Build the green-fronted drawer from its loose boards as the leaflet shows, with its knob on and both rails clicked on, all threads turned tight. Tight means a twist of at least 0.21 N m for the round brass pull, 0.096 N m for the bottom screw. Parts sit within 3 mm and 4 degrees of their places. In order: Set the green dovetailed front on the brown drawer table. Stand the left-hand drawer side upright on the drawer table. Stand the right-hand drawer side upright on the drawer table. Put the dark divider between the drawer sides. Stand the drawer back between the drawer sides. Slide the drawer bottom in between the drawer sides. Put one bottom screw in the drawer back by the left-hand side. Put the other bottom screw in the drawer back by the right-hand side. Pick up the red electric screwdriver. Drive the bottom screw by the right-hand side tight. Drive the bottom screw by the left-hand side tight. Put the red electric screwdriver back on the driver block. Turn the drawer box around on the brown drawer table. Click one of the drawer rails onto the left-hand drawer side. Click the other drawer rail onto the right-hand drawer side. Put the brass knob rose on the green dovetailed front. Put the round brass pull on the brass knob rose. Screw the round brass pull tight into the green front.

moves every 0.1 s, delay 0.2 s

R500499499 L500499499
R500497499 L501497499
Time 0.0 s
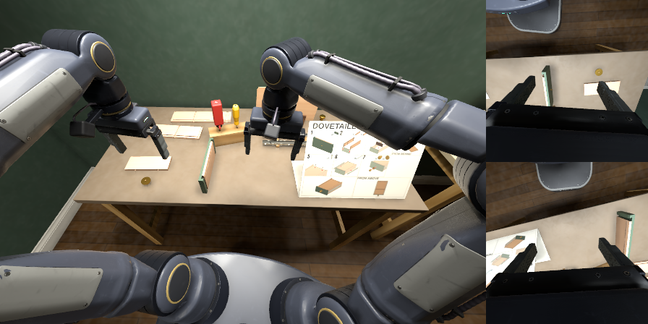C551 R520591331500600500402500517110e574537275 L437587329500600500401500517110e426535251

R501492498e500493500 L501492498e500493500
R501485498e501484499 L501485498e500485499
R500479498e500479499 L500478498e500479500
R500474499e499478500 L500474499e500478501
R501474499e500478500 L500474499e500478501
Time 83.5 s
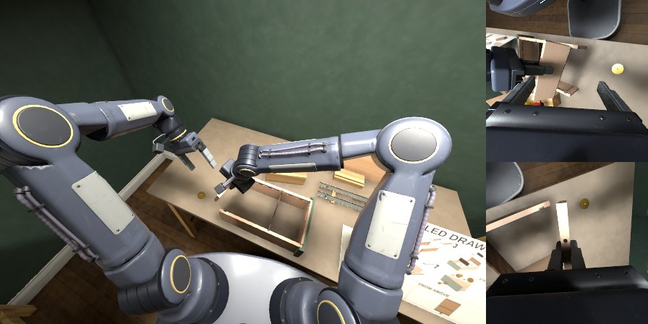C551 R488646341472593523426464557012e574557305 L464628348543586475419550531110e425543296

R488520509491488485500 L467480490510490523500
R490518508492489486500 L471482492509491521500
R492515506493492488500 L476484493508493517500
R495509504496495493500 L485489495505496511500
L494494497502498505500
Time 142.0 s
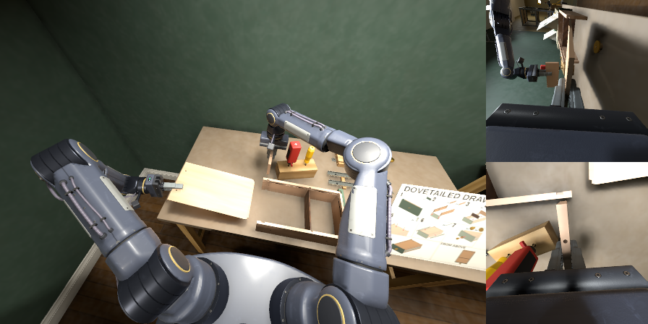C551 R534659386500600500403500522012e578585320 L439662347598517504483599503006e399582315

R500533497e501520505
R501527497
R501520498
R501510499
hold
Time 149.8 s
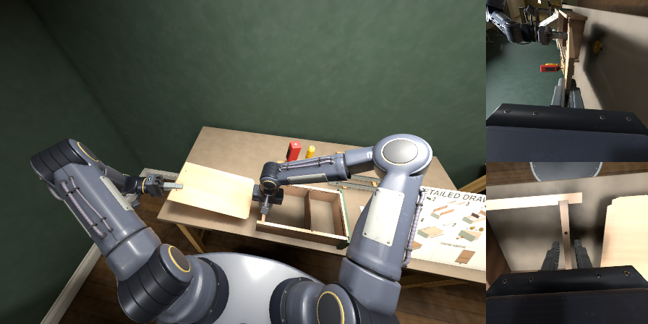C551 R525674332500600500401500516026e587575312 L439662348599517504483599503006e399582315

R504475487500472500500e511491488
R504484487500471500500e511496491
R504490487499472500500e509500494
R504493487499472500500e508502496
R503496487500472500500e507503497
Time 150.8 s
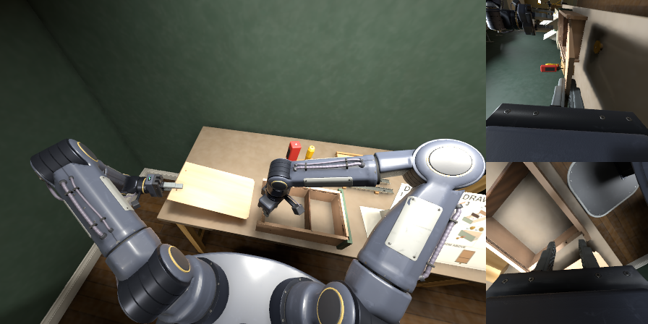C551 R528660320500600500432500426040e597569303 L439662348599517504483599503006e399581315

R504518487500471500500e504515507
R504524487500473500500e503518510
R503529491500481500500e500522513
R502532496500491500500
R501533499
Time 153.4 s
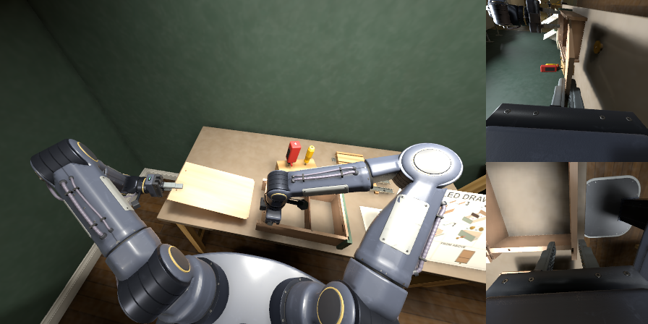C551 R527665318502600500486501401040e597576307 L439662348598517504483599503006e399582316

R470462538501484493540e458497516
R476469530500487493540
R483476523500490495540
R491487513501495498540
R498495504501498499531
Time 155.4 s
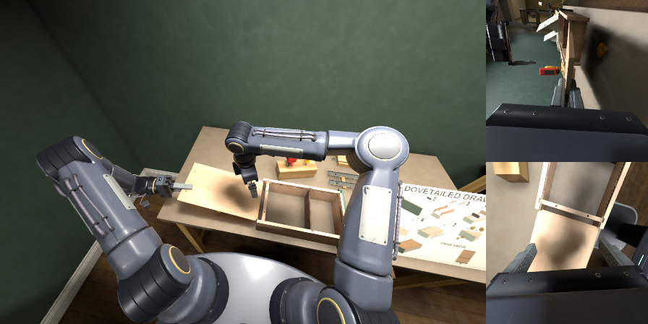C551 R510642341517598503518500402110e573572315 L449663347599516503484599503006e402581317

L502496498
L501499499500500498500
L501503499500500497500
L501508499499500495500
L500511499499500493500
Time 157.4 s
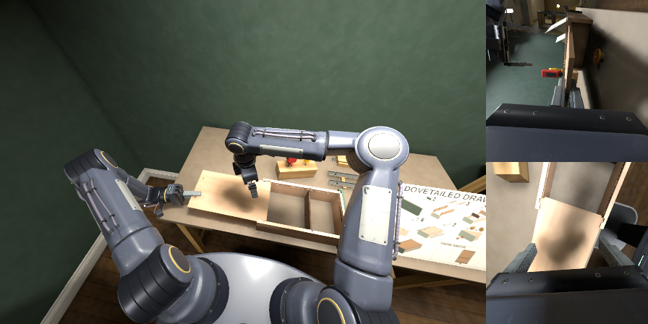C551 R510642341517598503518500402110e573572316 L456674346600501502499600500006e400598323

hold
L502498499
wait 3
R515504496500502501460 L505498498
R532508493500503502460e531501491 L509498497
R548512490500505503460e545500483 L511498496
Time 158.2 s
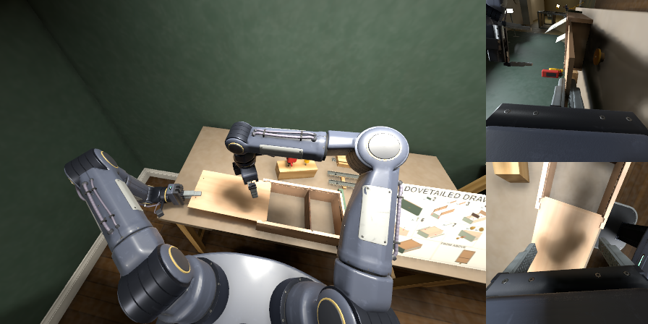C551 R510642341517598503518500402110e574572315 L457674346600501502499600500006e400598323

R555514488500506503500e550499476 L511499496
R559515487500506503500e551499471 L510499497500500498500
R559515488500506503460e549500467 L510499497
R560515488500506502460e545500463 L510499497
R560516487500506502460e541501460 L510499497
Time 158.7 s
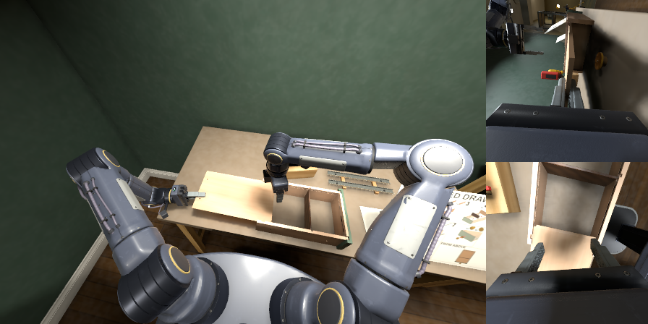C551 R536649336512599502508501400075e596572305 L462674345600501502499600500006e401598323

R559515487500506503460e538501457 L510498497
R559515488500506503462e534502456 L510498497
R560515488500506502500e529502456 L510499497
R559515488500506502500e524503458 L510499497500500498500
R559515488500506503500e520504459 L510499497
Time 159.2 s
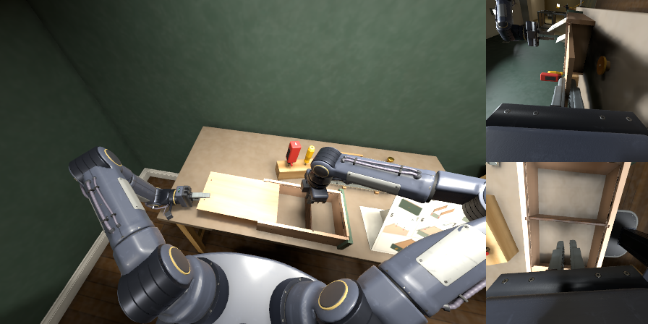C551 R568658330507600501497501400003e617572283 L466674344600501503499600500006e402597325

R560516488500506503500e517506460 L509498497
R559516488500506502500e514508464 L506498498
R556514488500506502500e512509469
R548512489500505502500e510510475
R535509492500504502500e506507484
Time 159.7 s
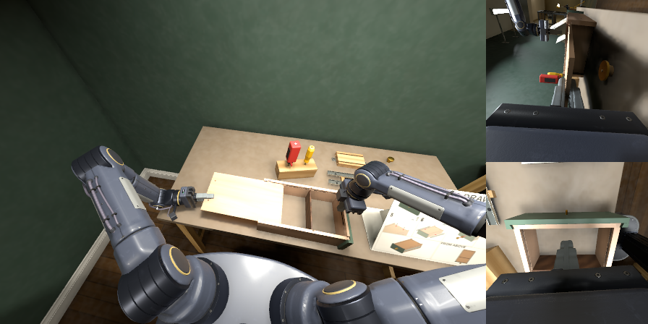C551 R599666324502600500486500401000e628574261 L470674343600501503499600500006e403598325

R520505496e503504492
hold
hold
hold
hold
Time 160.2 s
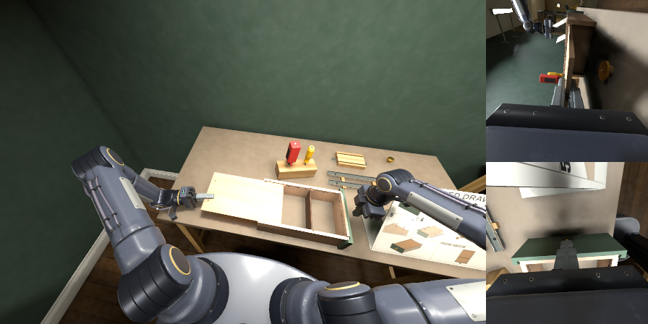C551 R612670321499600500481500402000e631577253 L470674343600501503499600500006e403598326

hold
R499500499
hold
R499500499
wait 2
R501499499499500491500
R502500499497500483500
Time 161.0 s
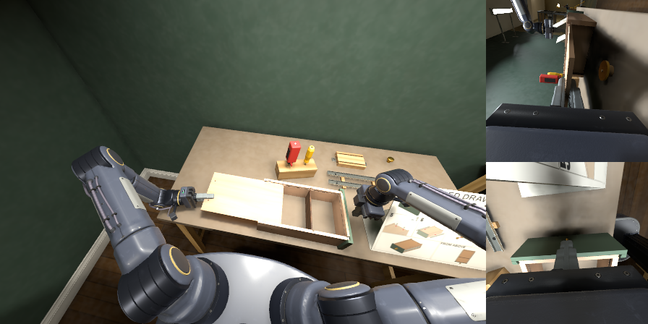C551 R612670321500600500481500402000e631577253 L470674343600501503499600500006e403598326

R501503500497500482500
R501508500497501485500 L501499499
R500514499498501491500e500510520 L506498497
R498517499e504514512 L512499496
R496513499 L515499495500500498500
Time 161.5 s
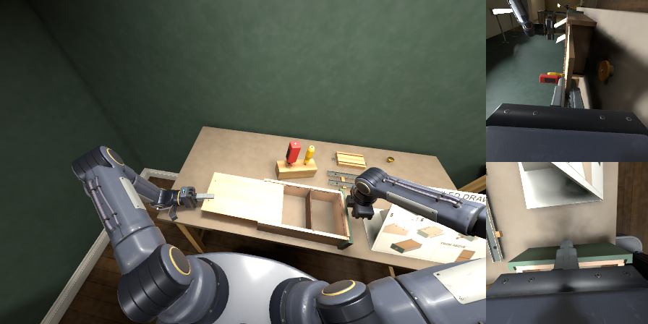C551 R612672322524597495481500402000e627574263 L471674343600500503500600500006e403598326

R495506500 L515499495
L516498496
L518498496
L520498495
L521499494500500498500
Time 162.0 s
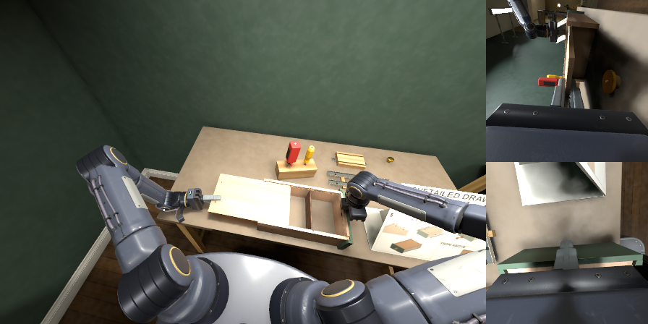C551 R611677322525597495480500402000e628578267 L479675341600500503500600500006e404599327

L522498494
L520498495500500500516
L512498497
L504500498
L500500499
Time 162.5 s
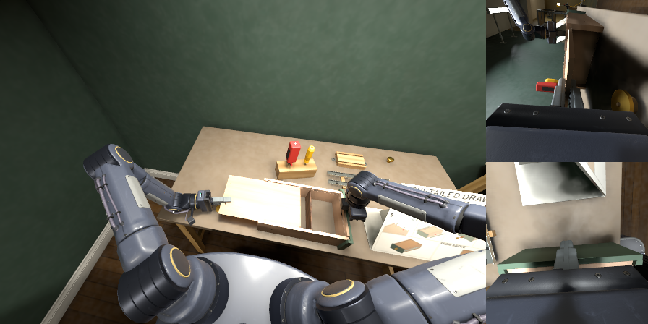C551 R611677322525597495480500402000e628578267 L489674339600501504499600500007e407600329

hold
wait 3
L499500500
L498500500
hold
hold
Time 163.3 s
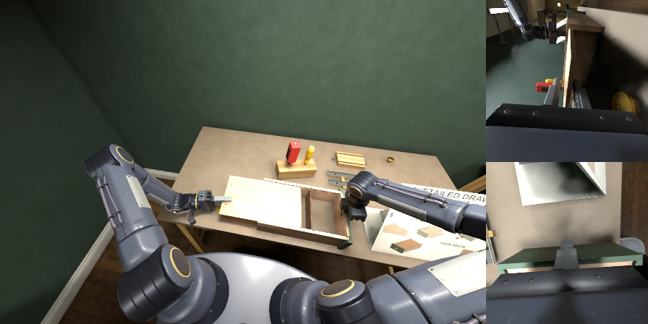C551 R611677322525597495480500402000e628578267 L490675339600500503500600500022e407600330

hold
L489500498
L477499499500500501478e495494495
L469499502500500505500e497484494
L472499507500501511500
L483499514499501520500
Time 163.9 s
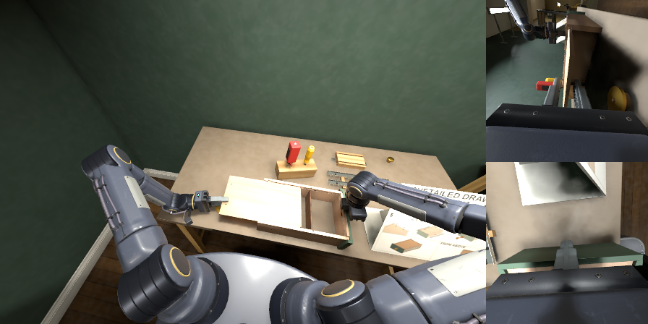C551 R611677322525597495480500402000e628578267 L485675339600501503499600500022e406599328

L497499518499500525500
L504499513500500519500
L507500504500500509500
L507500500
L508499498
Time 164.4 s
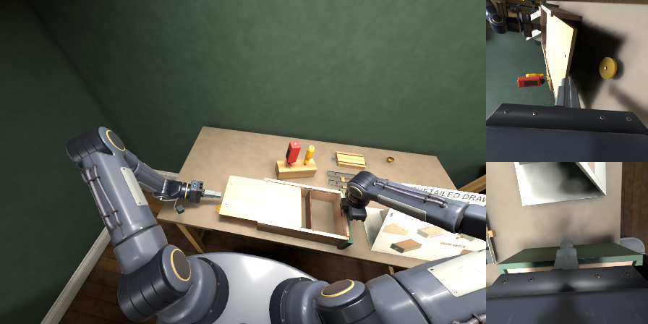C551 R610677322525597495480500402000e628578267 L478675346594533503467594499000e413579326

L510499497
L513499496
L517499495
L521499495
L522500495
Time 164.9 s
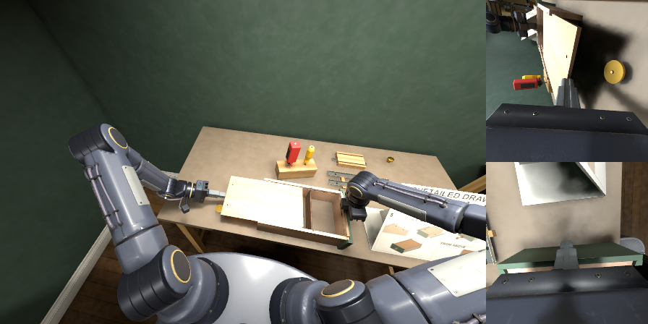C551 R611677322525597495480500402000e628578267 L483674345594534503466594499000e414579327

L523500495
L523499494
L523499494
L523499494
L522500495
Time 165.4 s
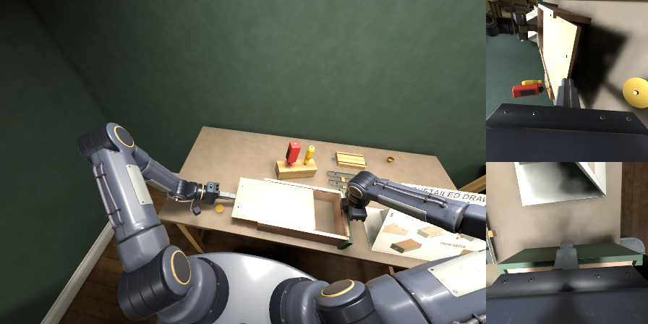C551 R611677322525597495480500402000e628578267 L495674343594534503466594499000e417580329

L523499494
L523499494e512503507
L523499495e514503508
L523500495e510505507
R499500499 L523500494
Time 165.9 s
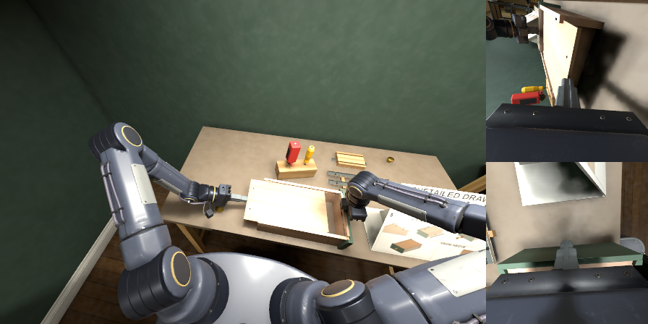C551 R611677322525597495480500402000e628578267 L507674340594534503466594499000e421582332

L522500494
L517499496
L512499497
L508499498
L506499498
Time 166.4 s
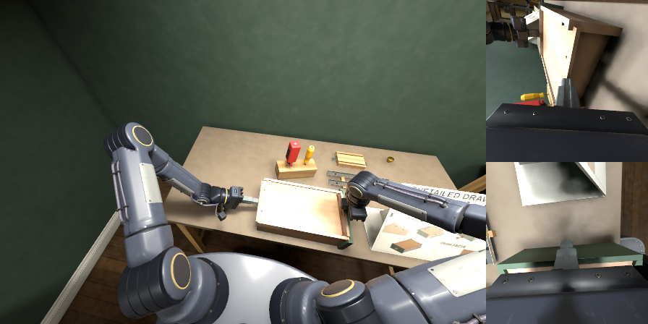C551 R610677322525597495480500402000e628578267 L518674338594534503466594499000e426585336

L505499498
L505500498
L505500498
L506499497
L507499497
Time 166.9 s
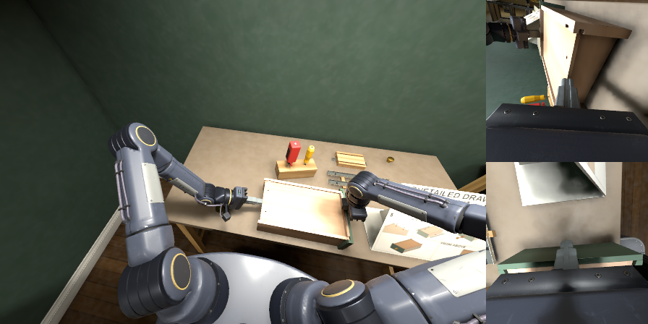C551 R611677322525597495480500402000e628578267 L521674337594534503466594499000e427586336

hold
hold
R499500500
R500500499
R501500499
R502500499
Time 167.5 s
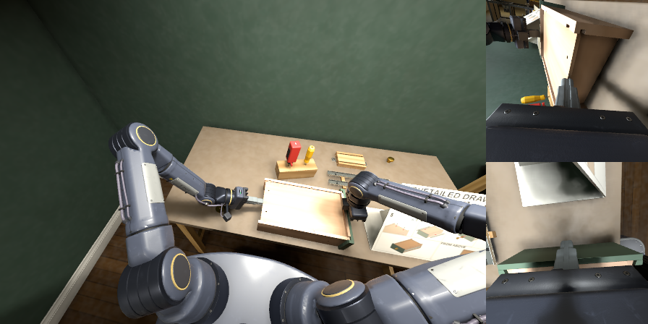C551 R611677322526597495480500402000e628578267 L522674337594534503466594499000e428586337

R503500499
R503500498
hold
hold
hold
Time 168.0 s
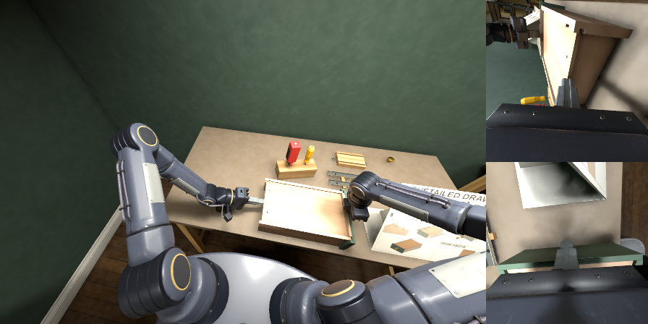C551 R612677322525597495481500402000e628578266 L523674337594534503466594499000e428587337

R501491499
R501482499
R497473502501503500500
R489471506501507501500e493487500
R472479517503516502500e493498518
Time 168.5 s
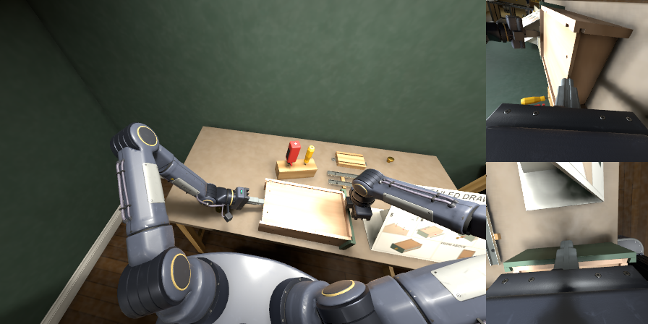C551 R613672321525597495480500402000e627575265 L523674337594534503466594499000e428587337

R456490527504525502500e492508536
R449496531504529503500e488512545
R447497531504530503500e485511544
R447497531505531503500e482511543
R448497531505530503500e480510540
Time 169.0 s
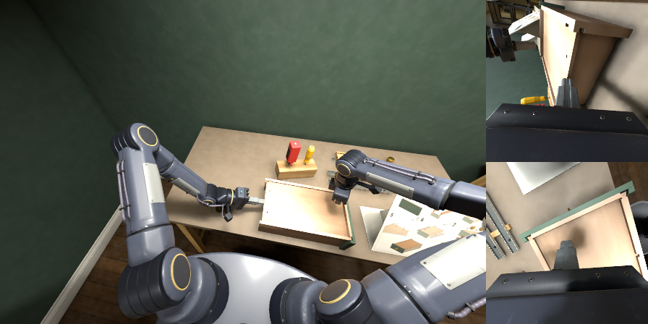C551 R594665334519598492444504417000e623574276 L523674337594534503466594499000e428587337

R448497531505530503500e477510539
R449497531505530503500e475509536
R446497533505531504500e471509535
R448497532505530504500e469508532
R449496532505530503500e467508530
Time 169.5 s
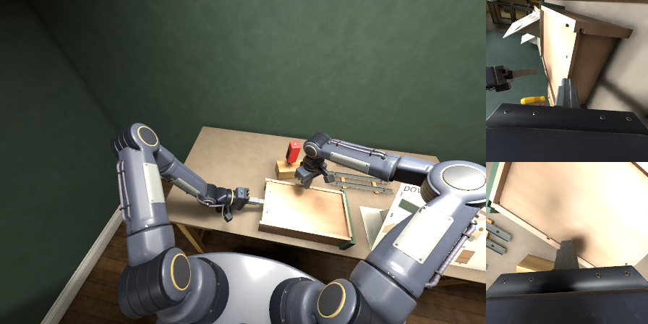C551 R566664351509599492409505460000e611580297 L523674337594534503466594499000e428587337

R449497531505529503500e466508528
R453502529505527503500e466509526
R461508524505523503500e471511521
R476518514503514502500
R492526504
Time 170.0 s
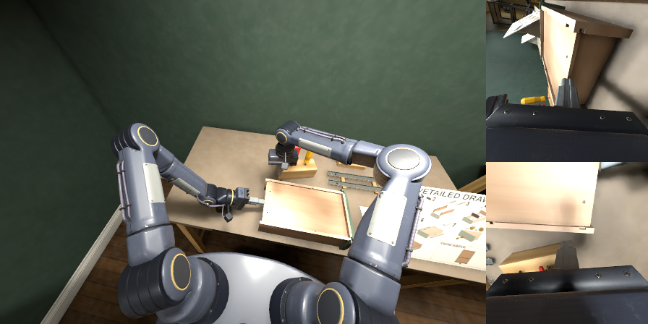C551 R540664367501600498401501511000e593584313 L524674336594534503466594499000e429587337

R501529499
R502527498501500500500
R501517498
hold
hold
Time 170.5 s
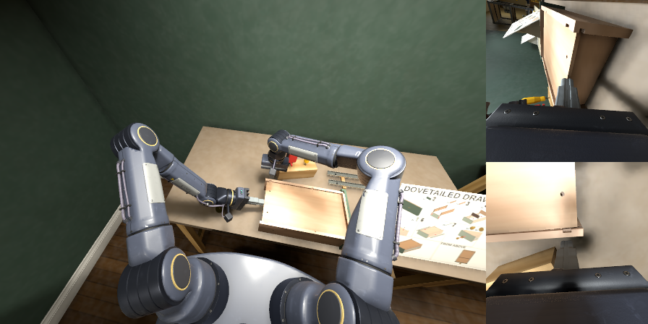C551 R535677370500600500402500519000e588591318 L523674336594534503466594499000e428587337

hold
R500499499
hold
R500499498
R501499496 L502500499
R503499495
R503499494 L504499498
R503499496e504503499
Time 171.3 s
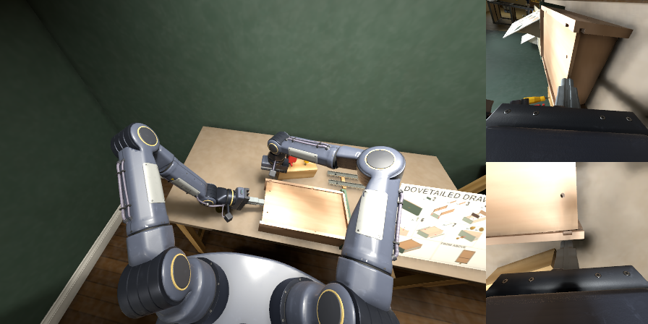C551 R535677369500600500402500519000e588591318 L523674337594534503466594499000e429587337

hold
hold
hold
R500500498
hold
L503500498
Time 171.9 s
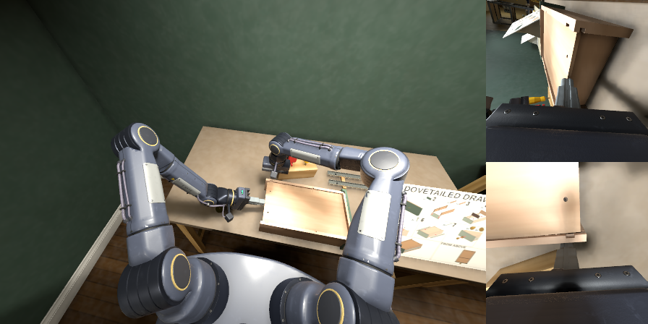C551 R536677368500600500402500519000e590591317 L524674336594534503466594499000e429587337

hold
L504500498
hold
L504499498
L504499498
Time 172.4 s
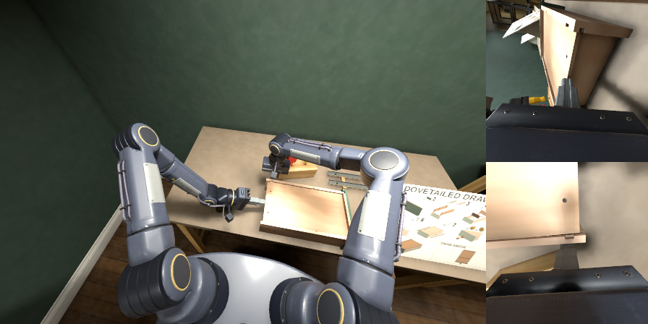C551 R536677368500600500402500519000e590591317 L524674336594534503466594499000e429587337

hold
L502500499
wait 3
R500499498
hold
R500499498
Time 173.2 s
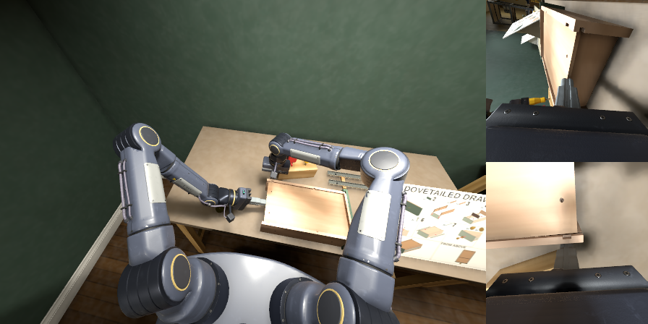C551 R536677368500600500402500519000e590591317 L525674336594534503466594499000e429587337

hold
hold
R500499498
R500499497
R500499497
R500500497
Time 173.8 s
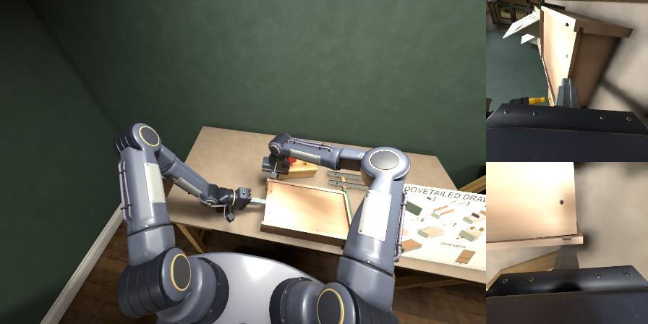C551 R536677367500600500402500519000e590591317 L525674336594534503466594499000e429587337

R500500496
hold
R500500496
hold
R500500497
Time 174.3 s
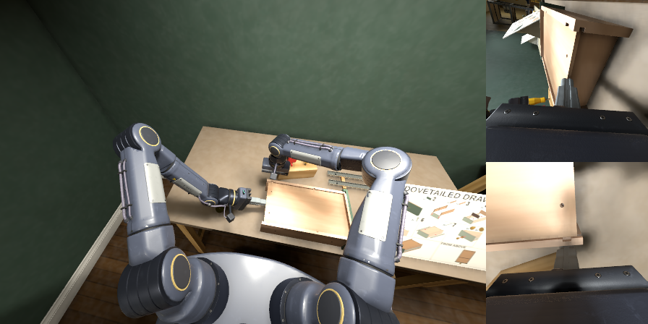C551 R536677366500600500402500519000e591590317 L525674336594534503466594499000e429588337

hold
hold
R501499500
R501499501
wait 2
L502500499
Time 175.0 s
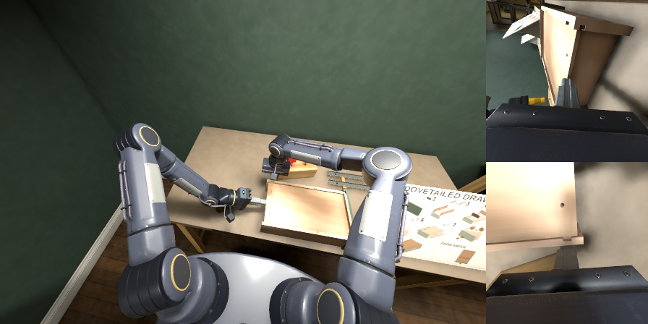C551 R536677366500600500402500519000e591590317 L525674336594534503466594499000e429588337

hold
L502499498
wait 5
R501499499
hold
hold
hold
L502500499
hold
hold
L503500498
hold
hold
hold
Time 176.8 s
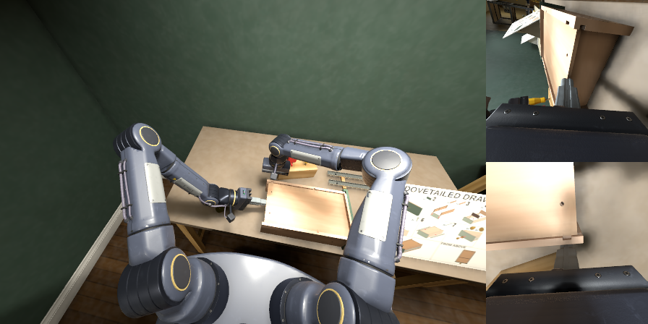C551 R536677366500600500402500519000e591590317 L526674336594534503466594499000e430588337

R501500498
hold
R500499497
R500499497
R500499497
R500499497
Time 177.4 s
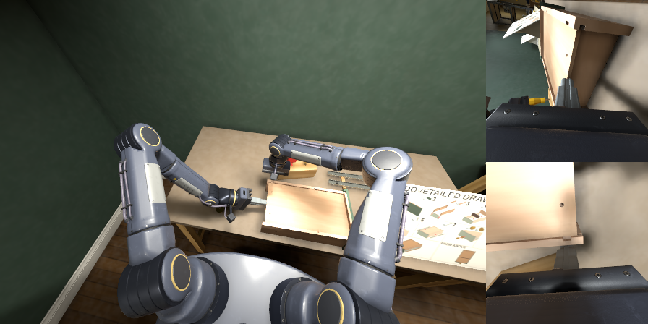C551 R536677366500600500402500519000e591590317 L526674336594534503466594499000e430588337

R500499497
R500500497
hold
hold
hold
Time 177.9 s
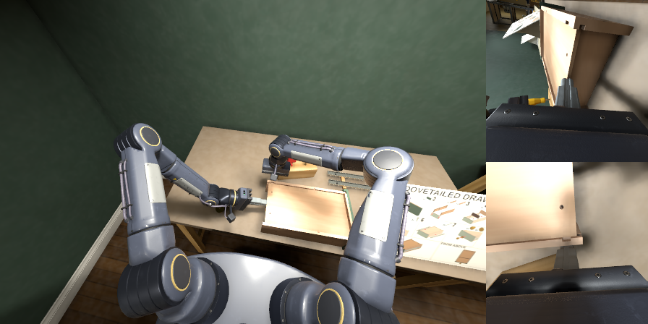C551 R536677365500600500402500519000e591589316 L526674336594534503466594499000e430588337

R501492501 L495499500
R502483504 L489498500
R503471504500501500500 L481495499
R507463500500504500500e506484491 L477491498
R523464490500513500500 L478489497
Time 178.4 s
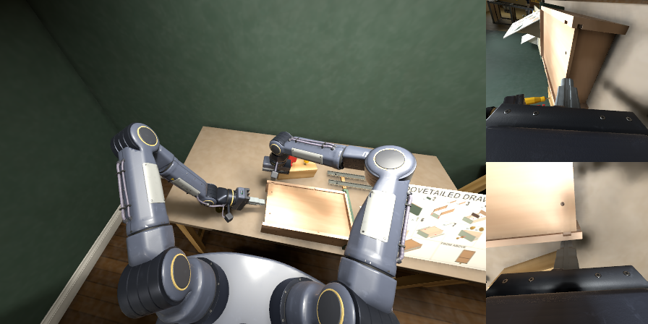C551 R537673366500600500402500519000e591588316 L523674336594534503466594499000e428587337

R540471480500522500500 L484491497
R548479475500526500500 L492495498
R550485475500527500500e530479463
R550490475500527500500e527483463
R552494474500528500500e524483461
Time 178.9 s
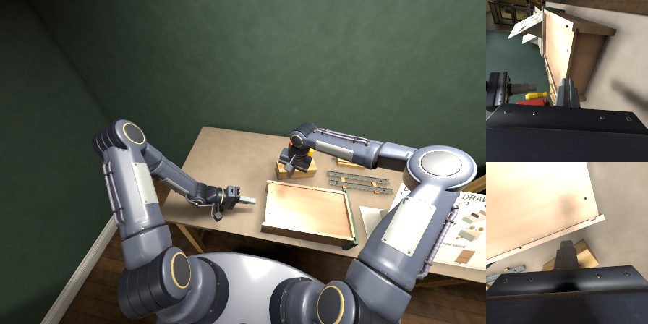C551 R553658358500600500413500550000e601575304 L514670336594534503466594499000e423581332

R551497474499528500500e520484462
R551500474499528500500e516485464
R549502474500527500500e512487465
R550504474500528500500e510489466
R550507474500527500500e509492470
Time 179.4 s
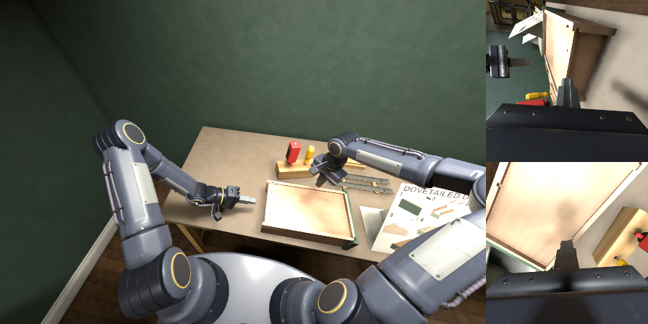C551 R581656345500600500450500586000e613566283 L514670336594534503466594499000e423581332

R550511475500527500500e508494474
R549516475500527500500e508499478
R548520475500526500500e508503482
R540519479500522499500e507504488
R529515485500516499500
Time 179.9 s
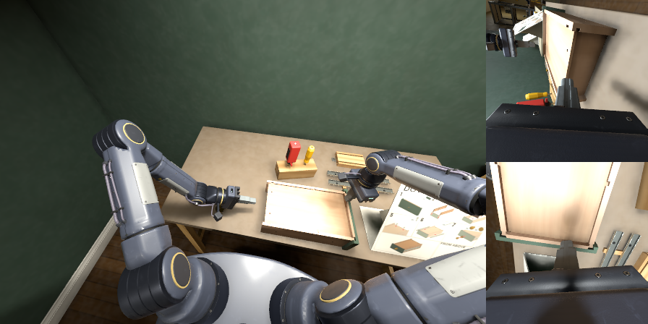C551 R607662332499600500498500600000e617562267 L514670336594534503466594499000e423581332

R514508492500508500500
R504502497500503500500
hold
hold
hold
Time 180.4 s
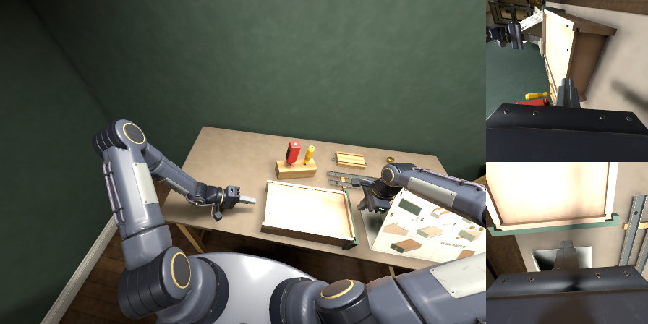C551 R618668327500600500518500598000e620563263 L514670336594534503466594499000e423581332

hold
R499499499
R498499499
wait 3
R499508499
R498517500
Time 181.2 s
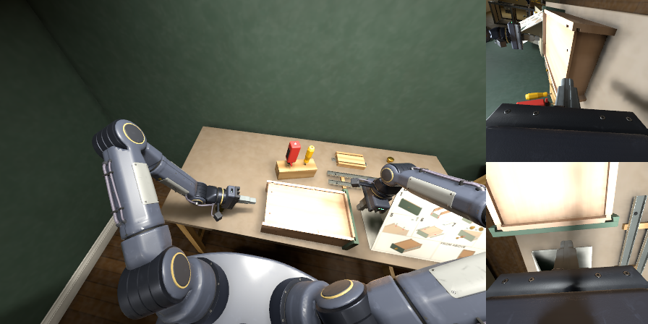C551 R617668327500600500518500598000e620563263 L514670336594534503466594499000e423581332

R497526500
R497529500
R496530499e509520512
R496526499
R496522499
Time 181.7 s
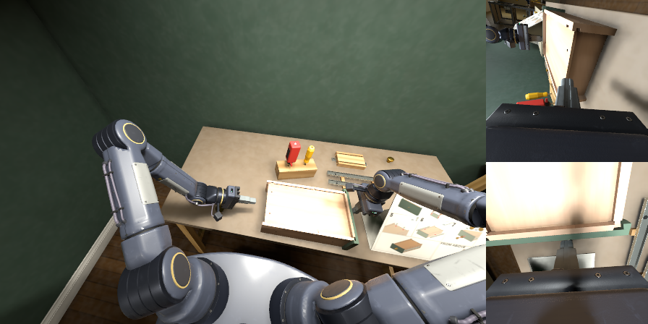C551 R616678327500600500518500598000e622568268 L514670336594534503466594499000e423581332

R496516500
R496508501
R496501500
R497499500
R497499500
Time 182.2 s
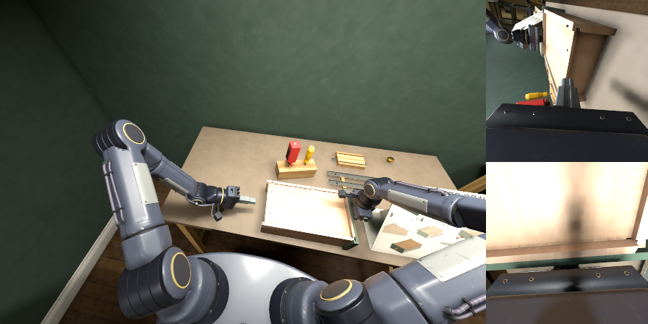C551 R614688327500600500518500598000e624575272 L514670336594534503466594499000e423581332

hold
R498499499
hold
R498499499
R499498499 L499497499
R502491499 L499487499
R505480498 L500476499
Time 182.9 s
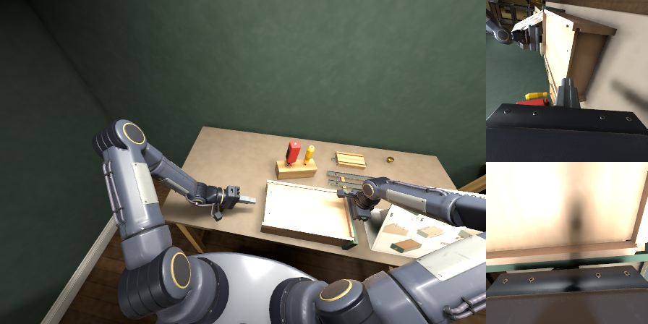C551 R614688327500600500518500598000e624574272 L514670336594534503466594499000e423581332

R505466498e495482485 L500470499
R502455497e491476481 L500472499
R499449491e486470477 L499483499
R497448483e481466472 L499494499
R495449472e475463465
